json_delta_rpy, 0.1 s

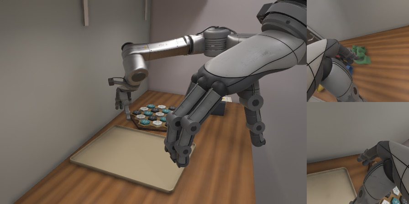R 598 -672 106, 1 0 -100, 4 -100 0, 104, tips 9 -10 133, 26 112 135, 7 112 135, -11 43 71. L 614 5 351, 0 0 -100, -100 0 0, 104, tips 9 10 133, 25 -112 135, 6 -113 135, -11 -113 131. Base. Camera 793 254 514, -31 -88 -36, -95 32 4

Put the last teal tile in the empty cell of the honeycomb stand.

{"done": true}
